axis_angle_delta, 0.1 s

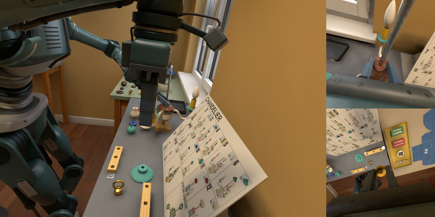R 367 -464 345, -1 0 -100, -32 -95 0, 29. L 569 24 152, 81 -20 -56, -25 -97 -1, 36. Base. Camera 307 -727 483, 29 86 -42, 96 -26 12

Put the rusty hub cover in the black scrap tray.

right position: 0.0 0.0 0.0; gripper: 0.0
left position: 0.0 0.0 0.0; gripper: 0.0
base: 0.0 0.0 0.0
